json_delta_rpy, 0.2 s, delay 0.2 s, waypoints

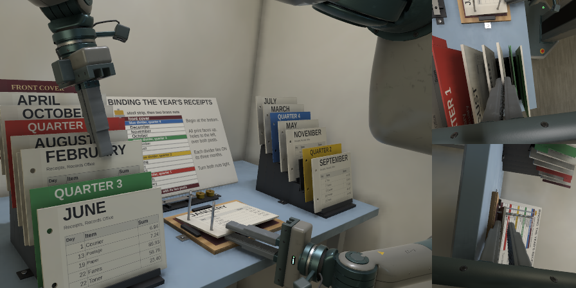R 399 102 30, 93 37 -1, 1 0 100, 14. L 449 375 217, -21 -21 -96, -96 -14 24, 4. Base. Camera -177 580 383, 80 -57 -21, -56 -82 10

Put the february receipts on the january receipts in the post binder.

{"right": {"position": {"x": -16.9, "y": -15.4, "z": 3.4}, "rotation": {"roll": 0.1, "pitch": -0.2, "yaw": 0.0}}, "left": {"position": {"x": 18.3, "y": -17.7, "z": 54.3}, "rotation": {"roll": 0.0, "pitch": 0.4, "yaw": 0.1}, "grip": 0.00}, "base": {"forward": -0.2, "left": 0.1, "turn_left": 0.0}}
